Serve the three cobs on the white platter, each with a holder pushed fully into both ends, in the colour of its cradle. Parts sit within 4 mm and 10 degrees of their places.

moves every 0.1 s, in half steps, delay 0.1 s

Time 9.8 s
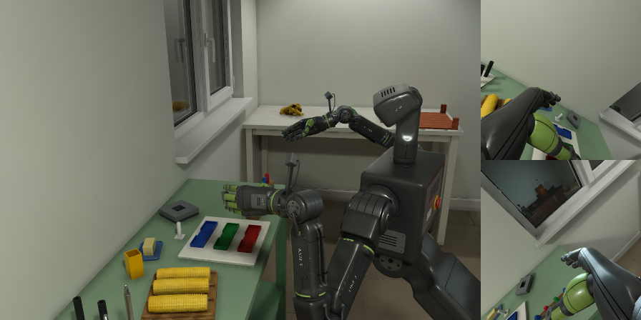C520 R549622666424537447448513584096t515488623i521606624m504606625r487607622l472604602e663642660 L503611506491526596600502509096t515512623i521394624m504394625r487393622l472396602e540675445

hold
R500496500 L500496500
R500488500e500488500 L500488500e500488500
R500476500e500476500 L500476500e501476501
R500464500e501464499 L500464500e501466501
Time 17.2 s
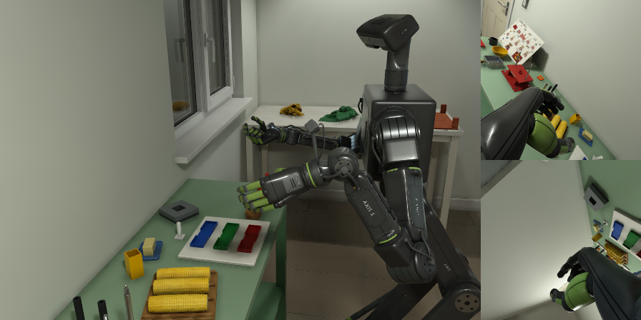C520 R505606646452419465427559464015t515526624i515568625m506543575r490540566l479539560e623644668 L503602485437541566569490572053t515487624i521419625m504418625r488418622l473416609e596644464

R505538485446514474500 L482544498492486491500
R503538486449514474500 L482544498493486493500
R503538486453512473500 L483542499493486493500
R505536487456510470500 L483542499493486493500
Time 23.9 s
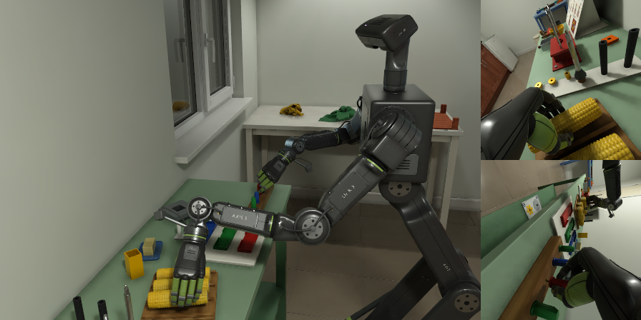C520 R514667637436574517474500403003t516534624i516560625m506544567r490540560l479540554e617627685 L454666477473596501499499600037t516479624i521427625m504426625r487427622l472430609e543635494

R500436500489502497500 L526444552509530513500e536528480
R495426488480502496500m500500497r500501498l500501498 L531448569514540515500e543532482
R483424475473502495500 L535450579516546518500e547532484
R468432456469502493500m500501498r500501498l500501498 L537458585515550519500e550530487
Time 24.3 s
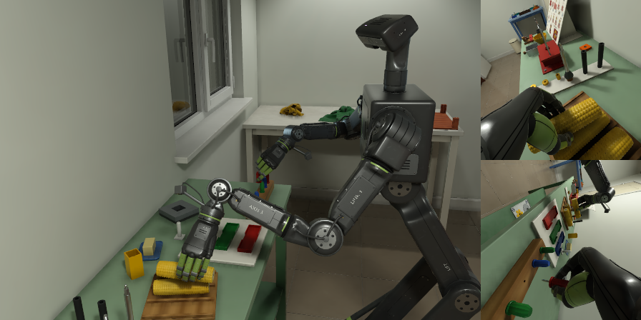C520 R512652634438578508472488405003t515534624i516560625m507544564r490541558l478541552e613624687 L461655492465592518528492596037t516479624i521427625m504427625r488427622l472430609e553642490

R456442437469502493500 L537468588515550519500t500472491l501500500e547528489
R451450426469502493500 L536474589518548519500e546526493
R447454421468502492500m500500499r499502499 L537476591518548519500e543522493
R447454421466504493500 L538478592518550519500
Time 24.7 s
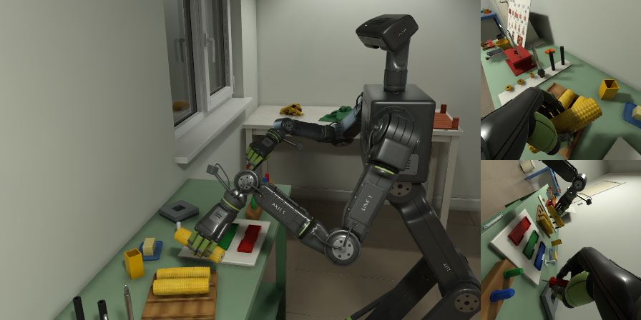C520 R501641618443581489469467411003t515534624i516560625m507545563r490542556l478542551e598631678 L468649513464584541563489577037t516479624i521427625m504427625r488427622l473430609e563648488

R448454423466504493500 L537478591518550519500
R449454424468502494500 L537476591518550519500
R448454423468502494500 L536478592518548519500
R449456424466504493500 L534480591516546518500t499472491l500501500
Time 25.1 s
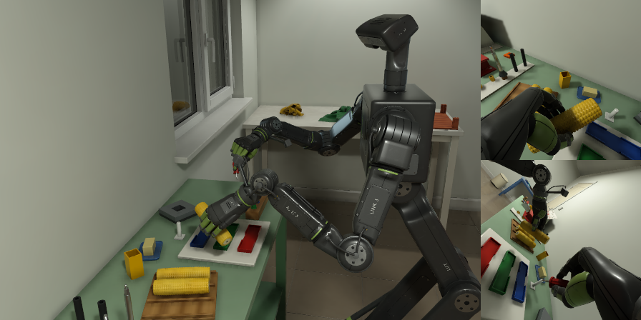C520 R489632600447579470465447422003t515534624i516560625m507545563r490543556l478542551e582635666 L477645535473573563588492547037t516479624i521427625m504427625r488427622l473430609e570651487

R454460426466504493500 L533480586515546516500
R466474436469502493500 L525482569514536515500
R478488447472502496500 L518488546509524510500
R493500466479502498500 L510492523505512506500
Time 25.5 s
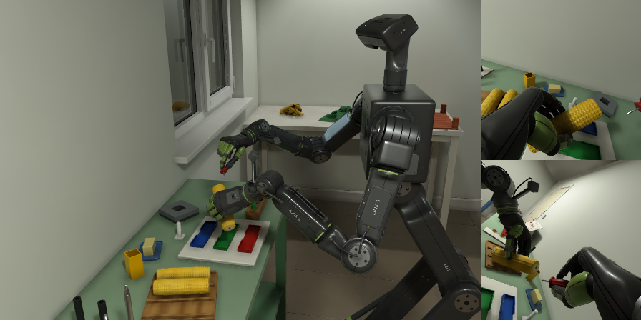C520 R481626585451573453461433437003t515534624i516560625m507545563r490543556l478542551e574638653 L483642550485565574598499521037t515479624i521427625m504427625r488427622l472430609e572652487

R502504482486502497500 L505494509
R503502494493502498500 L503496503500502500500
R503500500
hold
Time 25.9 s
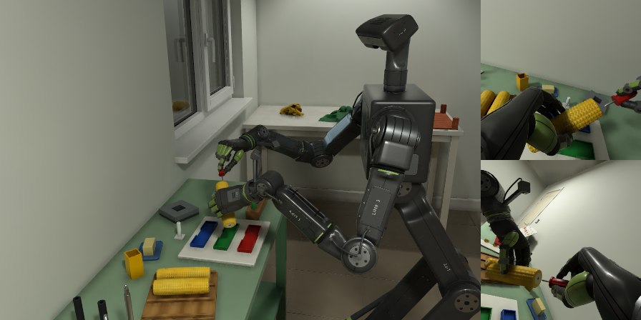C520 R480627582451570449459429442003t515534624i516560625m507545563r490543556l478542551e575640651 L483642551486565575598500518037t515479624i521427625m504427625r488427622l472430609e572651487

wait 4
R504498502
hold
hold
hold
R495498494501496499500
